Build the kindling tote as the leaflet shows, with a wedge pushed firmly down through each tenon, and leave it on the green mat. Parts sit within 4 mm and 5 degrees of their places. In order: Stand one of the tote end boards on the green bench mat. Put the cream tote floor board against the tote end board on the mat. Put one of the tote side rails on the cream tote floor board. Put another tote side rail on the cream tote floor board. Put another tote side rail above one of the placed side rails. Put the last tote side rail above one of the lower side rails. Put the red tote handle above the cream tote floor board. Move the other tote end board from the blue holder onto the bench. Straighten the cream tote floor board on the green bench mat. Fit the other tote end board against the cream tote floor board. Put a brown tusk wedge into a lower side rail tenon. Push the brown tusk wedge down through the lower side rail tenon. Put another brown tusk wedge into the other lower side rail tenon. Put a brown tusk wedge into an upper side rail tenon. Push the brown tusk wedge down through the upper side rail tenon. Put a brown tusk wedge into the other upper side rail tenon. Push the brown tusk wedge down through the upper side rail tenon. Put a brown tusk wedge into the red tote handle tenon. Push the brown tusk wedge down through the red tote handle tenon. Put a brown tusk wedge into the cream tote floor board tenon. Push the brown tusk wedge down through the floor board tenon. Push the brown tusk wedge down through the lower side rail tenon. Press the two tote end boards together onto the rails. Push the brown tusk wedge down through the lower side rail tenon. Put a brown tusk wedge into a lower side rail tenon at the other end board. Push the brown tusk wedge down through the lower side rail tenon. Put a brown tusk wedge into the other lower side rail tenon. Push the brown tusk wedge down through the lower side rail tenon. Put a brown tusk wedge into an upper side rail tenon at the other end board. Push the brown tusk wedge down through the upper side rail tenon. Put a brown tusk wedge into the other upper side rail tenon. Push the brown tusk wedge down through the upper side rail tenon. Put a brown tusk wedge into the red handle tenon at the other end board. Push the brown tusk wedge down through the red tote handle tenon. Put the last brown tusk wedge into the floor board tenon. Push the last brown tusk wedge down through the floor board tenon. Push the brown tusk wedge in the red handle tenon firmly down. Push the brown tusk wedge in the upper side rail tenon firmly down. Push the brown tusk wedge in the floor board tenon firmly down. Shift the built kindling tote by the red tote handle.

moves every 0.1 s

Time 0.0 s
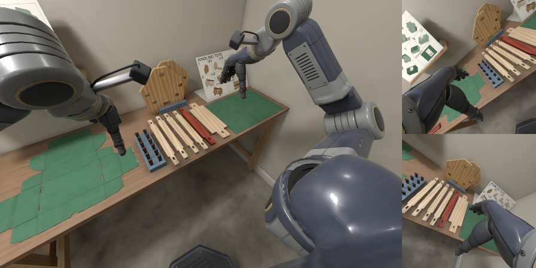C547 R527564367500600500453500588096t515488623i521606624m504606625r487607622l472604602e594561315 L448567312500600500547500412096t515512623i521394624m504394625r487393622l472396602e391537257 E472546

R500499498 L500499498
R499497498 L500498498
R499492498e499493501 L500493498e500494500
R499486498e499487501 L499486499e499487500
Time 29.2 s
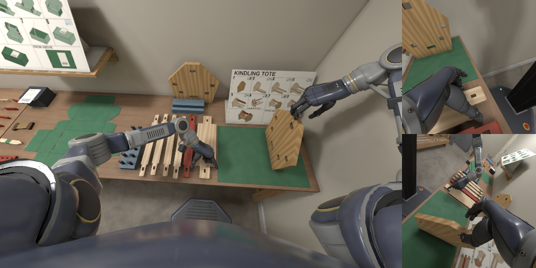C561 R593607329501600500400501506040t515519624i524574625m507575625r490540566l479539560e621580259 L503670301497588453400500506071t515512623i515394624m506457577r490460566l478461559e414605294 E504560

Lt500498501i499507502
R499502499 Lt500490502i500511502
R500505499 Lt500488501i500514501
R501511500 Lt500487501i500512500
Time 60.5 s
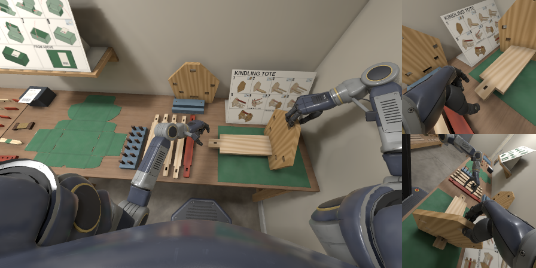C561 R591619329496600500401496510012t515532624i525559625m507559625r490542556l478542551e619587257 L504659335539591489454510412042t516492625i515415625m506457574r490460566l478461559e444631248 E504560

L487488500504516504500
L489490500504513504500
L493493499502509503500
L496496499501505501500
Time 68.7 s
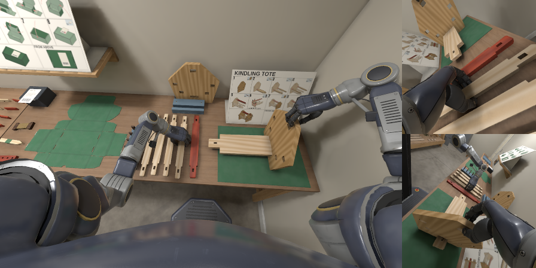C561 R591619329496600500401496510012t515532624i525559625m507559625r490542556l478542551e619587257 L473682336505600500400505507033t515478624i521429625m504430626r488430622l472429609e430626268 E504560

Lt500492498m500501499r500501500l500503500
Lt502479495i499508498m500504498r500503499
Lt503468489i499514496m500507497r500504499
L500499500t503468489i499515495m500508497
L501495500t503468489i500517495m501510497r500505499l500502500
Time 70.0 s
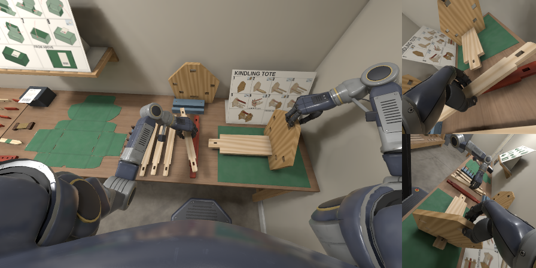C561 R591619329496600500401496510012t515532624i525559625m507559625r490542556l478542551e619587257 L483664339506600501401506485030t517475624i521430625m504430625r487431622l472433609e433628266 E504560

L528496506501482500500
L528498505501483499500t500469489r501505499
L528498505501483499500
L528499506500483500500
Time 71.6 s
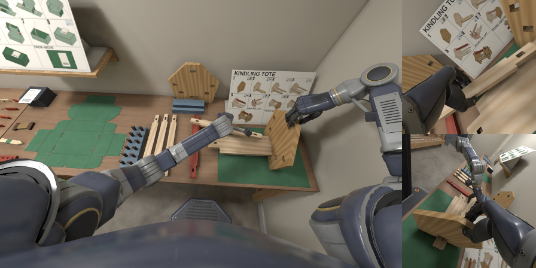C561 R591619329496600500401496510012t516532624i525559625m507559625r490542556l478542551e619587257 L532662350502600508468508406030t516475624i521430625m504430625r488431622l472433609e456622283 E504560

L524502505500485499500
L516501503501489499500
L509501502501493499500
hold
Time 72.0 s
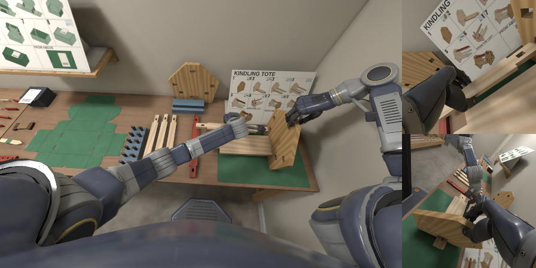C561 R591619329496600500401496510012t515532624i525559625m507559625r490542556l478542551e619587257 L541664352501600509488509401030t516475624i521430625m504430625r488431622l472433609e466617287 E504560

L500499500500500500500
hold
hold
L500499499t503470489i500515496r500506498
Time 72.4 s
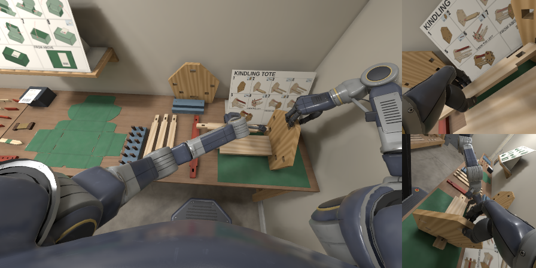C561 R591619329496600500401496510012t515532624i525559625m507559625r490542556l478542551e619587257 L542663352501600509488509401030t516475624i521430625m504430625r488431622l472433609e466617287 E504560

hold
hold
Lr501505499
Lt499470489
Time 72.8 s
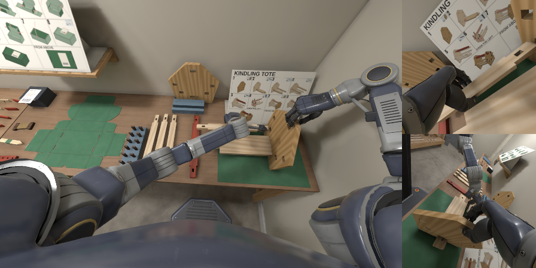C561 R591619329496600500401496510012t515532624i525559625m507559625r490542556l478542551e619587257 L542663352501600509488509401030t518475624i521430625m504431625r488432621l472433609e466617287 E504560

Lt498470489
hold
hold
hold
L500500499499500500500
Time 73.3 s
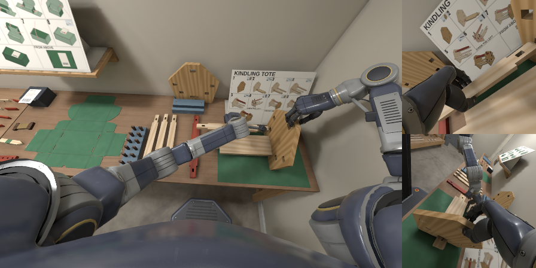C561 R591619329496600500401496510012t515532624i525559625m507559625r490542556l478542551e619587257 L542663352501600509488509401030t516475624i521430625m504430625r488431622l472433609e466617287 E504560

L501500498498500500500
L501499498498500500500
L501499498498500500500
L503500498
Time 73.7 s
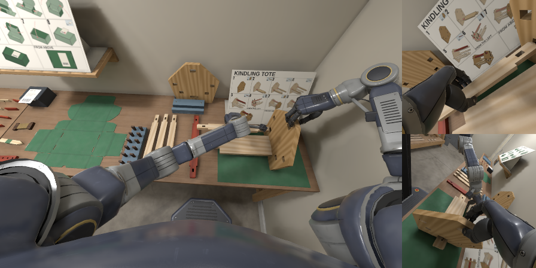C561 R591619329496600500401496510012t515532624i525559625m507559625r490542556l478542551e619587257 L542663352501600506488506401030t516475624i521430625m504430625r488431622l472433609e467616288 E504560

L505500498499500500500
L507499499
L507499499
L505499499
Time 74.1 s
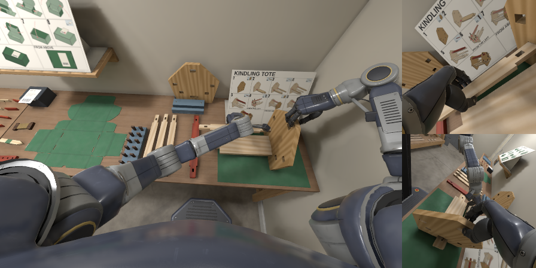C561 R591619329496600500401496510012t515532624i525559625m507559625r490542556l478542551e619587257 L545663351501600505488505401030t516475624i521430625m504430625r488431622l472433609e470615288 E504560

L503500499
hold
L500499500
hold
hold
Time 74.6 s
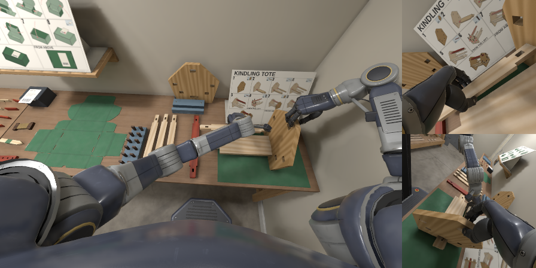C561 R591619329496600500401496510012t515532624i525559625m507559625r490542556l478542551e619587257 L546664351501600505488505401030t517475624i521430625m504430625r488431622l472433609e470614289 E504560

L501499500
L503498500500501501500
L506497501
L510497500500501501500
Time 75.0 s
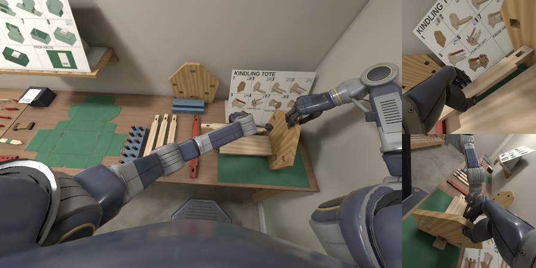C561 R591619329496600500401496510012t515532624i525559625m507559625r490542556l478542551e619587257 L549663352500600505487505401030t516475624i521430625m504430625r488431622l472433609e472613289 E504560

L516498499
L520498499500501500500
L519499498
L516499498
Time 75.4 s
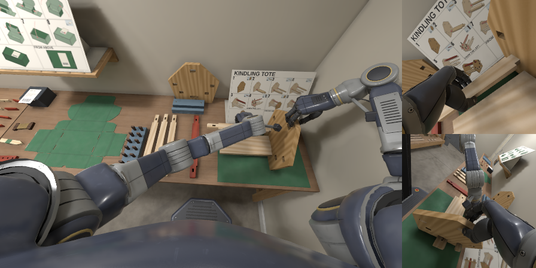C561 R591619329496600500401496510012t515532624i525559625m507559625r490542556l478542551e619587257 L556663351500600505486504401030t517475624i521430625m504430625r488431622l472433609e480608290 E504560

L511500499500500498500
L505502499500500497500
L501503499
L500501500500500498500
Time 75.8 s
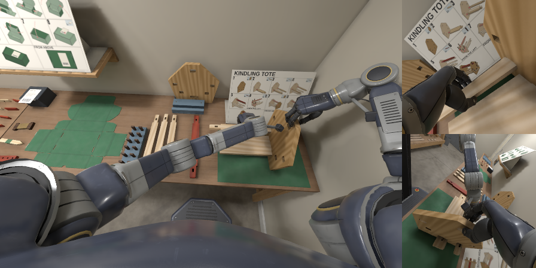C561 R591619329496600500401496510012t515532624i525559625m507559625r490542556l478542551e619587257 L559664351502600504487505401030t516475624i521430625m504430625r488431622l472433609e482607290 E504560

L500500500
L500500499
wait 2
Lt502477493i500512497m500507498r500504499
Lt501492498i500504499m500502499r500501500
Lt500501500i500499500m500499500r500499500l500499500
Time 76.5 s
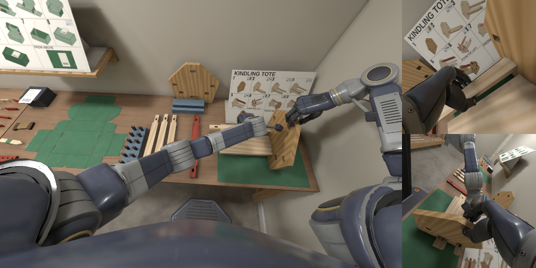C561 R591619329496600500401496510012t515532624i525559625m507559625r490542556l478542551e619587257 L559664351503600504487505401031t517476624i521429625m504430625r488431622l472433609e481607290 E504560

Lt499502500i500498500m500498500r500498500l500497500
Lt500503500i500497500m500497500r500496500l500496500
Lt500503500i500496500m500496500r500496500l500495500
Lm500497500l500497500
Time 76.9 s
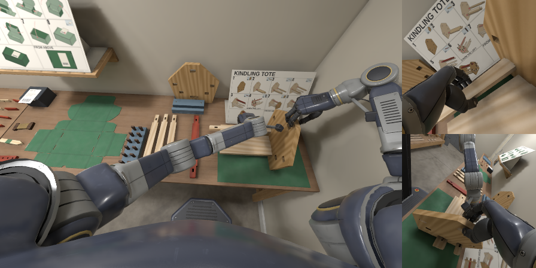C561 R591619329496600500401496510012t515532624i525559625m507559625r490542556l478542551e619587257 L559664351503600504487505401039t516480624i521425625m504426625r488427622l472429609e481607290 E504560

Lt499502500i499500500m500499500r500498500l500493500
L499499500i500501500
L498494500
L496488499500502500500
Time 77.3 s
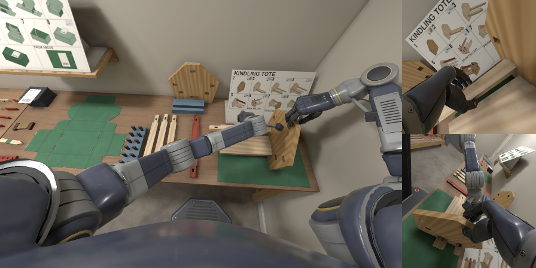C561 R591619329496600500401496510012t515532624i525559625m507559625r490542556l478542551e619587257 L559662351503600504486505401040t516481624i521426625m504426625r488425622l472423609e481607290 E504560

L488485498500505500500
L478484497500509500500
L467490496499513500500
L460497495499516501500e456522493
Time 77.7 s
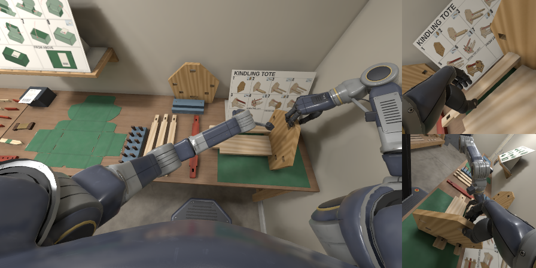C561 R591619329496600500401496510012t515532624i525559625m507559625r490542556l478542551e619587257 L548657350504600503470504405040t516481624i521426625m504426625r488425622l472423609e469614289 E504560

L458500494500517501500e456520489
L458500494500518501500e461518483
L459499495499518501500
L459500495499517501500
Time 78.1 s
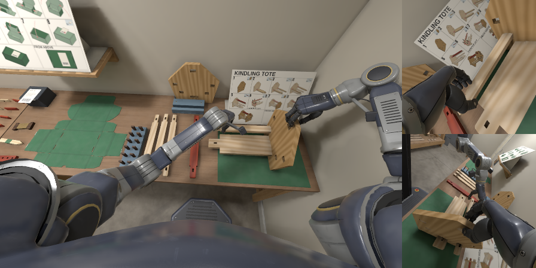C561 R591619329496600500401496510012t515532624i525559625m507559625r490542556l478542551e619587257 L529656347504600502446504416040t516481624i521426625m504426625r488425622l472423609e451623282 E504560

L458500495500517501500
L458501495500518501500
L458503495500518501500
L458505495500518501500
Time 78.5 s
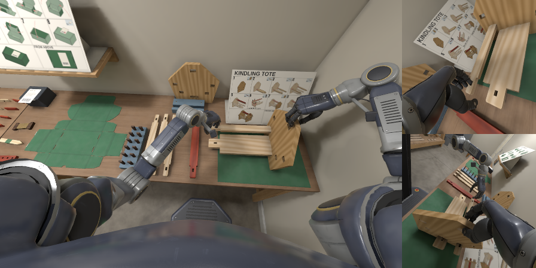C561 R591619329496600500401496510012t515532624i525559625m507559625r490542556l478542551e619587257 L513657346503600502428504431040t516481624i521426625m504426625r488425622l472423609e441627272 E504560

L458507495500518502500
L459509495499518502500
L459510495499517501500
L458510495500517501500
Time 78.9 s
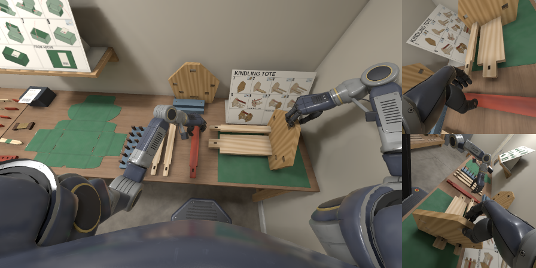C561 R591619329496600500401496510012t515532624i525559625m507559625r490542556l478542551e619587257 L494660343503600501412503453040t516481624i521426625m504426625r488425622l472423609e437628266 E504560

L458509495500518501500
L458509495500518502500
L458509495500518502500e485495506
L459509495499517501500
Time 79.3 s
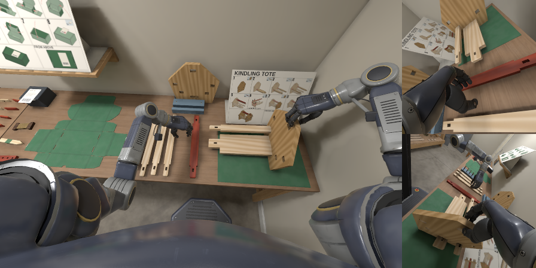C561 R591619329496600500401496510012t515532624i525559625m507559625r490542556l478542551e619587257 L476665341501600501402501479040t516481624i521426625m504426625r488425622l472423609e432627266 E504560

L460509496499517501500
L463508496500516501500
L473506496500511501500
L484504497499507501500
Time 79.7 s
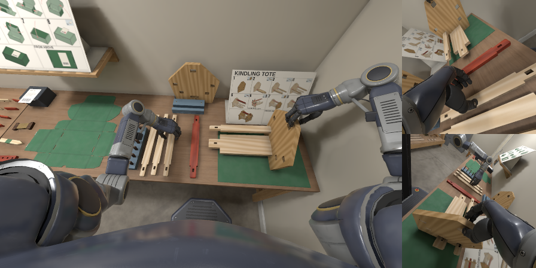C561 R591619329496600500401497510012t515532624i525559625m507559625r490542556l478542551e619587257 L460668340501600501400501501040t516481624i521426625m504426625r488425622l472423609e427625268 E504560

L493501498
L498500500500501501500
hold
hold
hold
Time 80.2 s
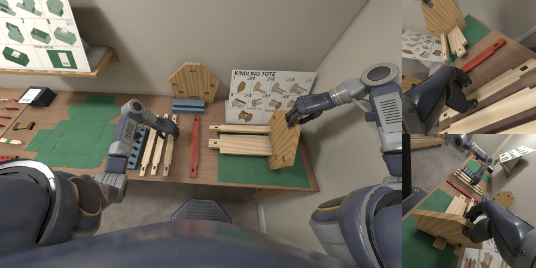C561 R591619329496600500401496510012t515532624i525559625m507559625r490542556l478542551e619587257 L458669339500600500400500504040t516481624i521426625m504426625r488425622l472423609e426625269 E504560

hold
L501499499
hold
L501500499
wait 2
L500506500
L500513500
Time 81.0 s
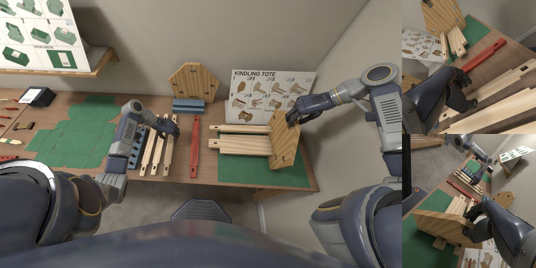C561 R591619329496600500401496510012t515532624i525559625m507559625r490542556l478542551e619587257 L458669339500600500400500504040t516481624i521426625m504426625r488425622l472423609e426625269 E504560

L499519499
L499522499
L500519500
L501514500
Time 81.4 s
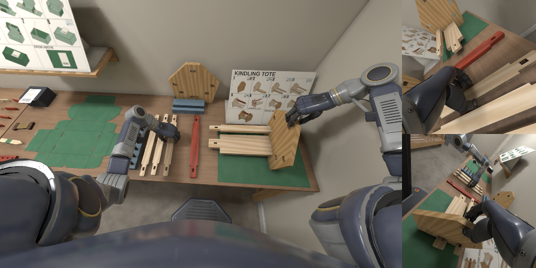C561 R591619329496600500401496510012t515532624i525559625m507559625r490542556l478542551e619587257 L458678339500600500400500504040t516481624i521426625m504426625r488425622l472423609e427625269 E504560

L501509499
L502506500
L502504500
hold
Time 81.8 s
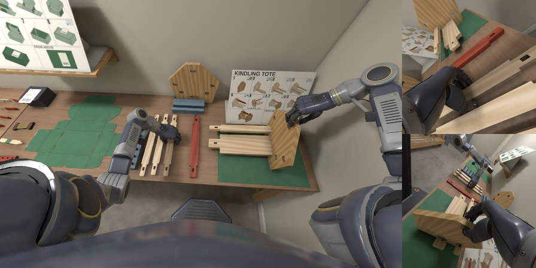C561 R591619329496600500401496510012t515532624i525559625m507559625r490542556l478542551e619587257 L458682339500600500400500504041t515481624i521426625m504426625r488425622l472423609e428625269 E504560

L501500499
Lt499499500
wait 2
Li500505500m500505500r500506500l500504500
hold
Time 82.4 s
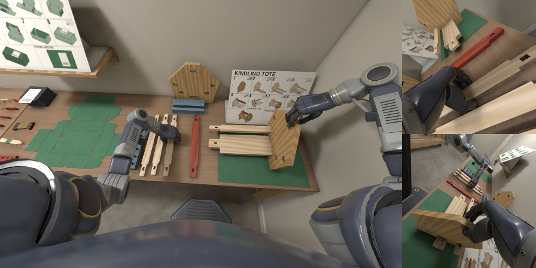C561 R591619329496600500401496510012t515532624i525559625m507559625r490542556l478542551e619587257 L458682339500600500400500504038t515481624i521428625m504428625r488428622l472425609e428625269 E504560

Li500505500m500505500r500506500l501504500
Li500505500m500505500r500506500l501505500
Li500505500m500505500r500506500l500505500
Li500505500m500505500r500501499l500505500
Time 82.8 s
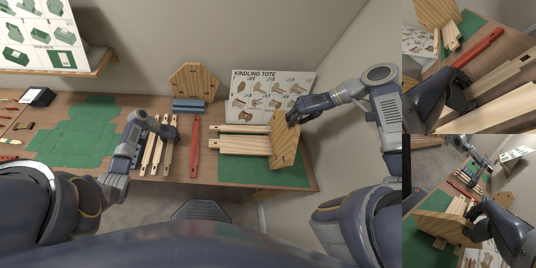C561 R591619329496600500401496510012t515532624i525559625m507559625r490542556l478542551e619587257 L458682339500600500400500504034t515482624i521434625m504434626r488434622l472431609e428625269 E504560

Lt501493499i500502499m500501499r500502499l500506500
Lt502480496i499507498m500503498r500503499l500505500
Lt503468491i499513496m500506497
Lt503466490i499516495m500509497r500505499
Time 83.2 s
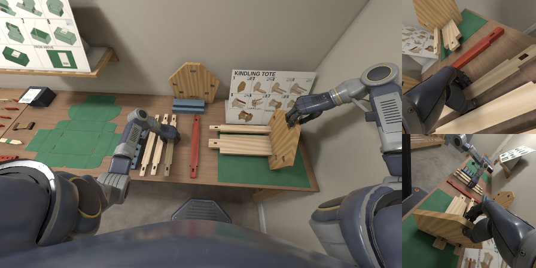C561 R591619329496600500401497510012t515532624i525559625m507559625r490542556l478542551e619587257 L458682339500600500400500504030t515479624i521433625m504433625r488434622l472436609e428625269 E504560

L500498500i499518494m500510496r500506498l500502500
L500494500
L501488499
L503481498500498500500t501468489m501510497
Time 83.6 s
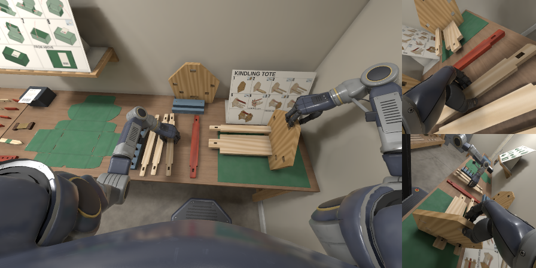C561 R591619329496600500401497510012t515532624i525559625m507559625r490542556l478542551e619587257 L459678339500600500400500504030t517479624i520433625m503434625r487435621l472438609e428625269 E504560

L509473497500495499500
L517467494500491499500
L525468492500488500500
L530473490500485500500t499468489i500519494
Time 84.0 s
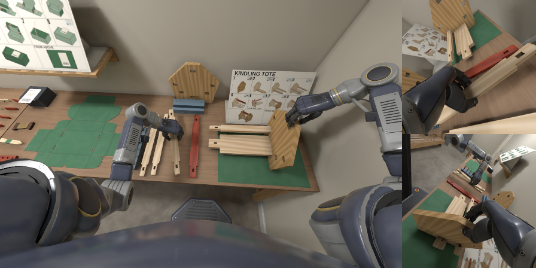C561 R591619329497600500401497510012t515532624i525559625m507559625r490542556l478542551e619587257 L465666337500600500400500491030t517478624i520433625m504434625r487435621l472438609e431628264 E504560

L532481489501483500500
L533489489501483499500
L533493490500483499500
L533495489500483500500
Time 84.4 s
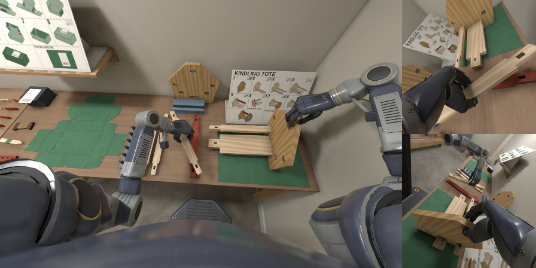C561 R591619329496600500401496510012t515532624i525559625m507559625r490542556l478542551e619587257 L481660332501600501407501462030t516478624i520433625m504434625r487435621l472438609e439631255 E504560

L533496489500483500500
L533495489501483499500
L533495489501483499500
L533495489500483499500t498468489
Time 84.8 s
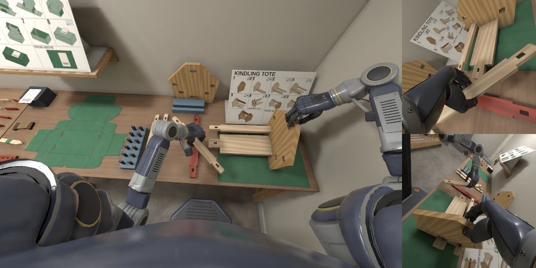C561 R591619329496600500401496510012t515532624i525559625m507559625r490542556l478542551e619587257 L496658328501600502421502439030t516478624i520433625m504434625r487435621l472438609e444631247 E504560

L533495490500483499500
L532496490500483500500
L532496489500482500500
L533495489501482499500
